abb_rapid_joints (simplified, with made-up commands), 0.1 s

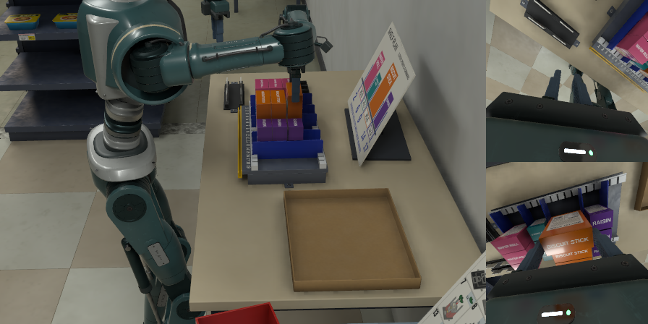R joints 98 16 -99 91 -82 83 -91, 451 -13 1049, -1 0 -100, -26 -97 1, 89. L joints 90 84 -78 131 98 -99 54, 315 330 1102, 0 0 -100, 12 -99 0, 24. Torso joints 479. Base. Camera -88 -1566 1797, 21 83 -51, 97 -26 -3
T_ROB_R: MoveAbsJ [97.6,15.6,-99.0,90.6,-82.3,83.4,-91.2], v10, fine, tool0;
T_ROB_R: g_MoveTo 88.7;
T_ROB_L: MoveAbsJ [90.3,84.0,-77.8,130.9,98.4,-99.4,54.2], v10, fine, tool0;
T_ROB_L: g_MoveTo 24.0;
Set_torso [478.8];
Set_base [0.0,0.0,0.0];

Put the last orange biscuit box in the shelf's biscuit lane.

T_ROB_R: MoveAbsJ [96.2,15.6,-100.0,91.0,-83.8,81.9,-90.7], v100, fine, tool0;
T_ROB_R: g_MoveTo 85.4;
